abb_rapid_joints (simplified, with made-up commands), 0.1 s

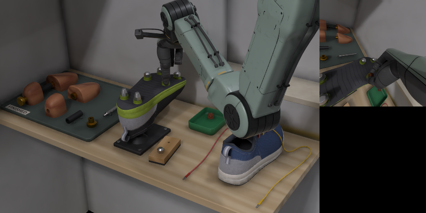R joints 31 14 103 -12 -82 24, 565 -318 974, 5 4 -100, 56 -83 0, 3, tips 19 40 148, 22 71 150, 8 52 79, -13 49 71. Torso joints 754. Camera -183 850 1647, 48 -73 -49, -85 -53 -4
MoveAbsJ [31.2,13.6,103.2,-12.1,-81.6,24.0], v10, fine, tool0;
g_MoveTo 2.9;
Set_thumb [19.4,39.9,148.1];
Set_index [22.0,71.2,150.1];
Set_middle [8.2,52.5,79.1];
Set_ring [-13.3,49.5,70.7];
Set_torso [754.5];

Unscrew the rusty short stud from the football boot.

MoveAbsJ [34.7,14.1,102.7,-1.6,-80.1,4.2], v500, fine, tool0;
g_MoveTo 0.0;
Set_thumb [21.0,57.8,142.2];
Set_index [24.9,51.9,142.6];
Set_middle [8.2,53.0,76.5];
Set_ring [-13.3,49.8,68.7];
